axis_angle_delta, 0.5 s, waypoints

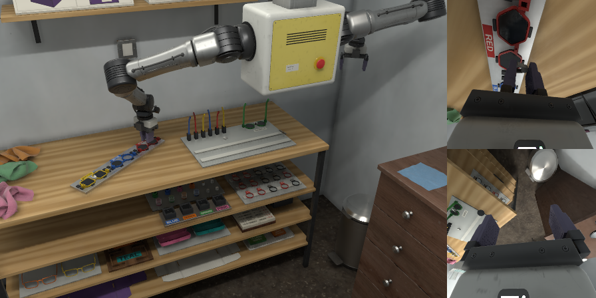R 241 -520 306, 0 0 -100, -57 -82 0, 94. L 396 445 64, 0 -1 -100, -84 -54 1, 20. Base. Camera -1198 810 959, 78 -36 -51, -42 -91 0

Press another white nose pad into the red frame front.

right position: 0.0 0.0 0.0
left position: 2.1 0.0 -1.3; rotation: 0.78 -0.39 0.49 0.2; gripper: 1.6
base: 0.0 0.0 0.0
